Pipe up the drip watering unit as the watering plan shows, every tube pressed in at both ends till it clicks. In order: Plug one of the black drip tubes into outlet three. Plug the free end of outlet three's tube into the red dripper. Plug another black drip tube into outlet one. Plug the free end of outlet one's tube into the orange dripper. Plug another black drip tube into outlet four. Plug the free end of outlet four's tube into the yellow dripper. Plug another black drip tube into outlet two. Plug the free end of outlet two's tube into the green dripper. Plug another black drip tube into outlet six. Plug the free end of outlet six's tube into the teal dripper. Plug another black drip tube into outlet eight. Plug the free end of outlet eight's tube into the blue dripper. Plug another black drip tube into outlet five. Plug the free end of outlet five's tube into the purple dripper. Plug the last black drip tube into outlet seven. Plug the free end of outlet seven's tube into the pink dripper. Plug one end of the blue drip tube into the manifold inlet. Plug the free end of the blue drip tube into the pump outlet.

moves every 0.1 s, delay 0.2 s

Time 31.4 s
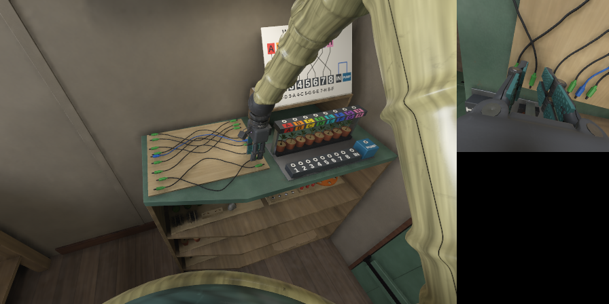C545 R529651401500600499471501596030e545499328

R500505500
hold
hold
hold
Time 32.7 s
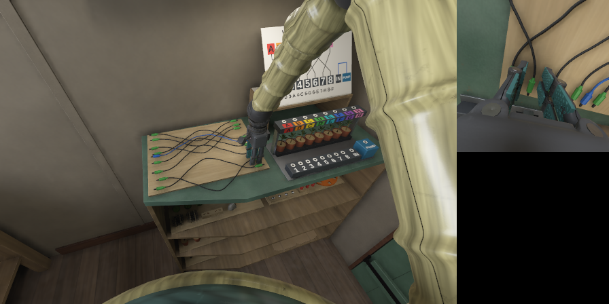C545 R529656401500600500471501596030e544502331

hold
hold
hold
hold
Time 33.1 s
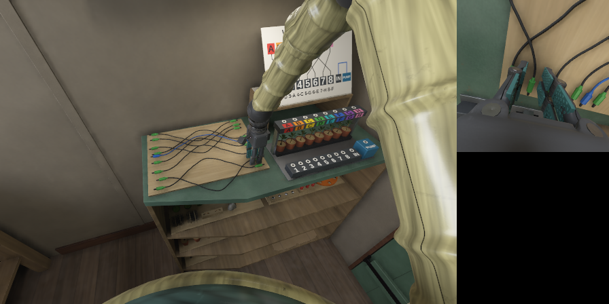C545 R529656401500600500471500596030e544502331

hold
hold
hold
R499500501
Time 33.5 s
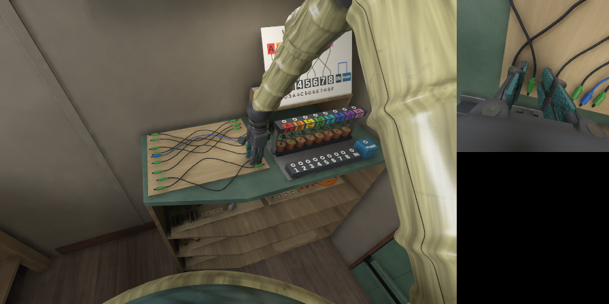C545 R529656401500600500471500596030e544502331

R498500501500501501500
hold
R499501501
R500502500501500500470
hold
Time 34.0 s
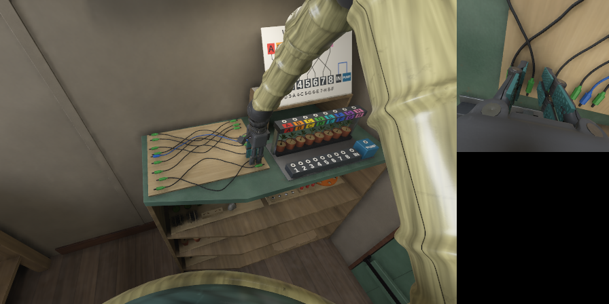C545 R529656401500600500472500596030e544503331

R500502501500500500500
hold
R500501501
hold
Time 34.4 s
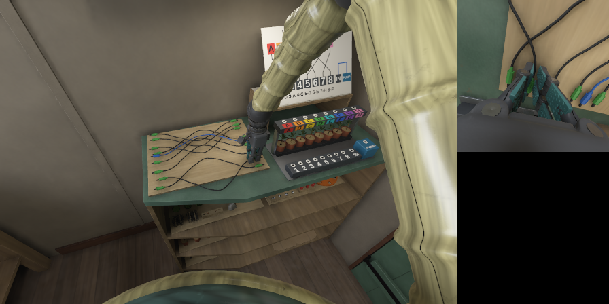C545 R529656401500600500472500596010e544503331

hold
R498488500503503504500
R496474499505507509500
R497464495506509512500
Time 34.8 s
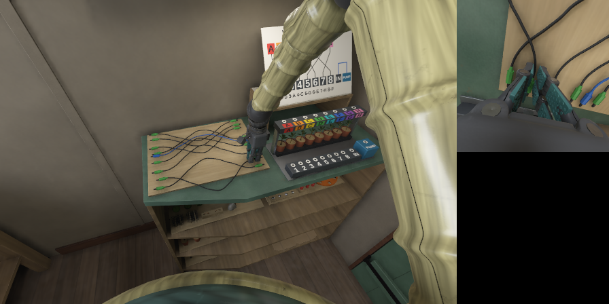C545 R528654401498600502474498596010e545501329

R498462494506510514500
R500464494507511514500
R501467494507511514500
R502469492507511515500
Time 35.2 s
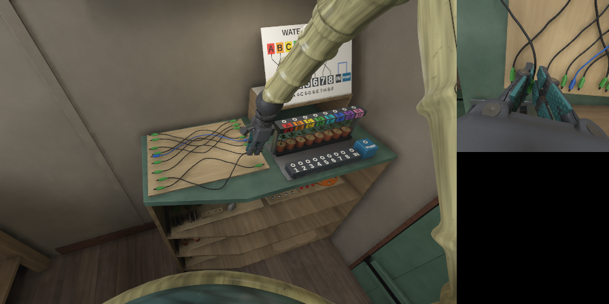C545 R527641400482598511488486598010e562489321

R503471492507511515500
R507474492507511514500
R508476493507510514500
R511480494507510514500
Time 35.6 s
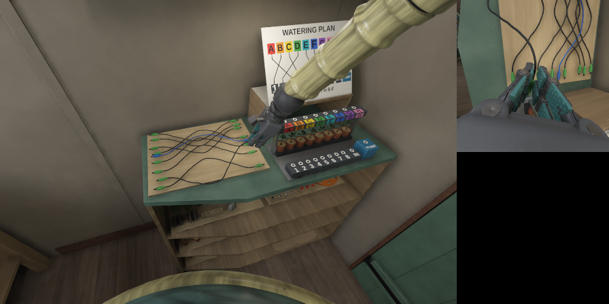C545 R528626396464589529511474596010e585484310

R515484494507511515500
R518488494508511515500
R521491495508511514500
R524495496507511514500
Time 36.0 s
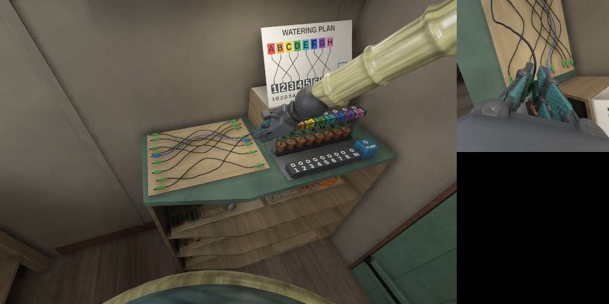C545 R534619393452575545533468589010e615490301

R525498496507511514500
R528501497508510514500e569556476
R529503497508510514500
R529504497507511515500
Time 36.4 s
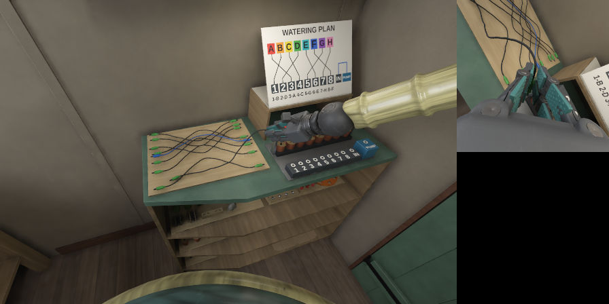C545 R545617392447559561554468578010e645510291

R529505497507511514500
R529508497508511514500
R529509497508511514500e540572468
R528510497508510514500e530563470
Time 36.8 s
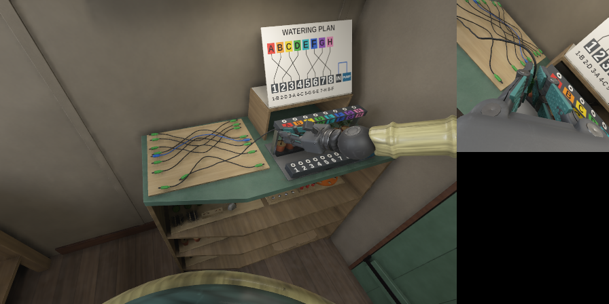C545 R558619390448541575572473564010e668539279

R527511497508510514500e521554475
R526514498508511514500e515547480
R525515498508511514500e511541484
R524517498508510514500
